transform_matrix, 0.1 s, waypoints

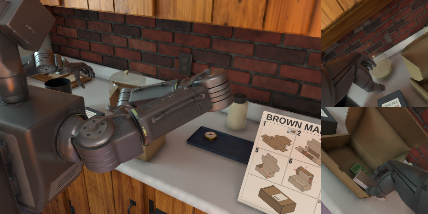R 450 -95 1020, 0 0 -100, 100 5 0, 22, tips 13 16 105, 18 50 105, 3 51 105, -10 53 102, -23 46 92. L 538 198 1145, 35 -23 -91, -93 5 -37, 54, tips 12 -6 105, 18 -72 106, 3 -73 106, -10 -73 102, -23 -75 91. Base. Camera -331 -542 1589, 81 38 -46, 42 -91 0
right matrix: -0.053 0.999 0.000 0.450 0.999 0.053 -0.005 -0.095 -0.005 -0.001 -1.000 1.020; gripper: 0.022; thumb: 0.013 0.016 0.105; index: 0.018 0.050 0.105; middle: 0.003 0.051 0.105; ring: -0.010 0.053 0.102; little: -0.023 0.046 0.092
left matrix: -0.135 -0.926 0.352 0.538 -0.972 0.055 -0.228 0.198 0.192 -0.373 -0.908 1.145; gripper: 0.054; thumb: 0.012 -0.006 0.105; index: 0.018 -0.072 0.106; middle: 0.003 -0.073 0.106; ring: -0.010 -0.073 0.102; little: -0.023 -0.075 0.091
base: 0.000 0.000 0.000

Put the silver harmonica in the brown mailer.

right matrix: 0.010 1.000 0.000 0.475 1.000 -0.010 0.003 0.016 0.003 0.000 -1.000 1.010; gripper: 0.008; thumb: 0.015 0.048 0.094; index: 0.017 0.035 0.099; middle: 0.004 0.041 0.101; ring: -0.010 0.050 0.101
left matrix: -0.136 -0.926 0.353 0.537 -0.972 0.055 -0.230 0.200 0.193 -0.374 -0.907 1.145
